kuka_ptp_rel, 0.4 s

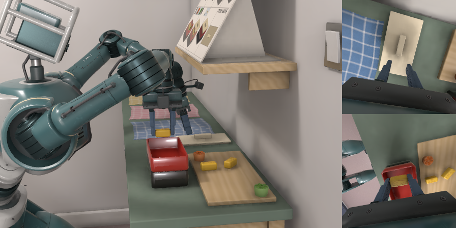R joints 124 26 -101 107 -59 86 -11, 375 -56 914, 0 1 -100, 100 -4 0, 45. L joints 130 34 -127 105 -74 64 57, 494 162 850, 25 -1 -97, -5 -100 0, 39. Torso joints 199. Base. Camera 193 -1305 1281, 16 96 -24, 99 -17 -2

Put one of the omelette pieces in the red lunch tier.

R: PTP_REL {A1 -0.46, A2 -0.02, A3 -0.26, A4 0.40, A5 -0.54, A6 -0.54, A7 0.27}
R: GRIP(43.4)
